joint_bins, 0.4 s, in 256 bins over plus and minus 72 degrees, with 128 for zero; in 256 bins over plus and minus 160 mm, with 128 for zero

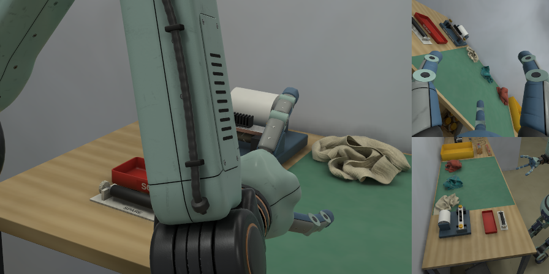R joints 115 33 132 74 101 -95, 58 -357 233, 99 -11 -7, -8 -93 36, 142, tips 0 -82 147, 71 41 147, -71 41 147. Torso joints 209. Base. Camera -653 -396 519, 93 15 -34, 17 -98 4

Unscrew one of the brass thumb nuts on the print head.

126 127 129 130 127 128 255 128 128 128 128 128 128 128 128 128 128 150 125 128
